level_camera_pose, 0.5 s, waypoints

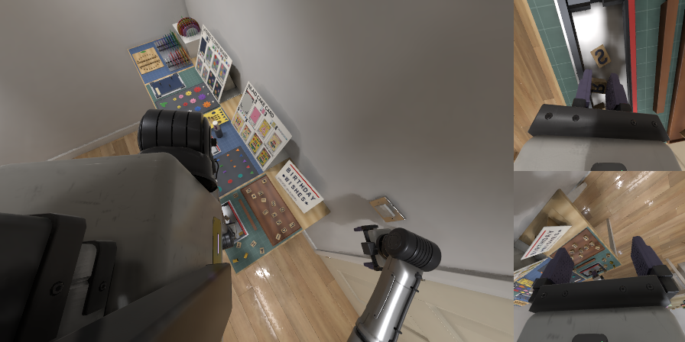R 356 607 -18, 0 100 0, 9 0 -100, 94. L -151 920 72, -8 91 41, 98 0 19, 25. Base. Head 85 68. Camera 1776, 0 93 38, 100 0 0
R589652246500600500509500400094 L462730268492591541598500519025 B500500500 E500500

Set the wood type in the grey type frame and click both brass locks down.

L466722268488591540596500529019
